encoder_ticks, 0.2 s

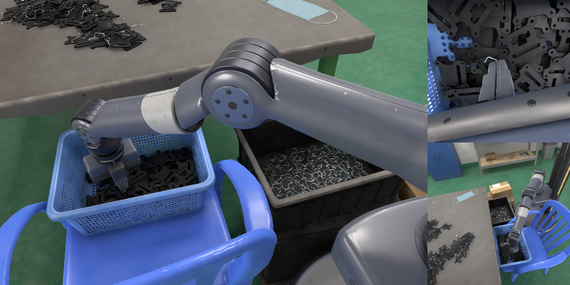R joints -53 86 25 -4 65 39, 478 537 490, 10 2 -100, 27 -96 1, 0. Torso joints 252. Camera -74 408 1117, 70 -14 -70, -25 -97 -6
1441,3028,2332,1999,2787,2494,0,252

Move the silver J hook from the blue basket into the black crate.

1441,3029,2331,1999,2787,2495,0,252
